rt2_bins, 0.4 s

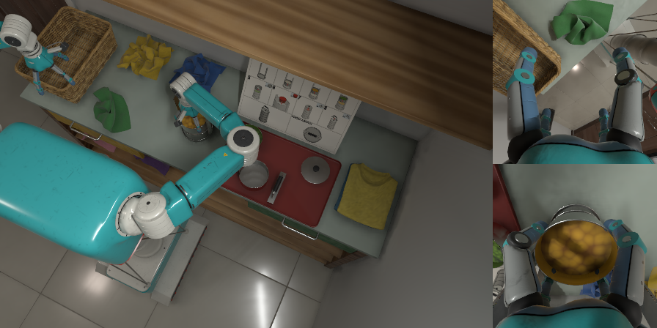R 458 -143 101, 1 -1 -100, 71 70 0, 103, tips 0 -57 124, 59 0 124, 0 59 124, -57 0 124. L 339 298 275, -1 0 -100, 0 -100 0, 126, tips 0 73 123, 73 0 123, 0 -73 123, -73 0 123. Base. Camera -44 -583 1330, 31 14 -94, 40 -92 0

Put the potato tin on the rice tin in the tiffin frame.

0 129 128 120 128 128 130 77 128 128 128 128 128 128 128 128 128 128 128 128 128 128 128 128 128 128 0 128 128 128 128 128 128 128 128 128 128 128 128 128 128 128
